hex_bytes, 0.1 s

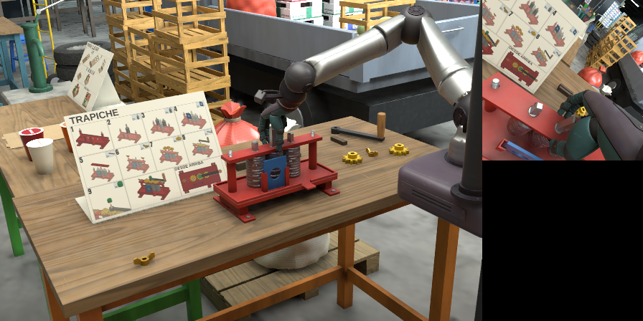R 62 550 1480, 0 100 0, -49 0 87, 42, tips 15 18 124, 24 74 125, 6 74 125, -10 42 57, -22 42 51. Base. Camera 707, -2 37 93, 100 5 0

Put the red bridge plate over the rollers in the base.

7FF7FF80C800800800B467F36E684081A88D81A80088D826800800800800800800800800800
